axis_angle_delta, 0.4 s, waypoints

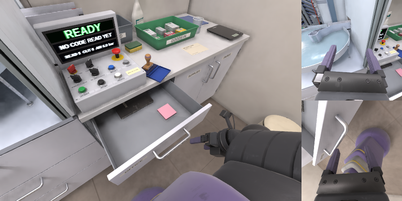R 155 -285 722, 44 22 -87, -62 -62 -47, 56. L 375 216 1154, 95 -30 -7, -31 -94 -16, 68. Camera 127 -44 1163, 52 -37 -77, -58 -81 0

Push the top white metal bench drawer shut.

right position: -0.7 2.1 -5.9; rotation: 0.39 -0.34 -0.86 5.1
left position: 0.1 0.1 0.0; rotation: 0.24 -0.61 -0.76 0.1
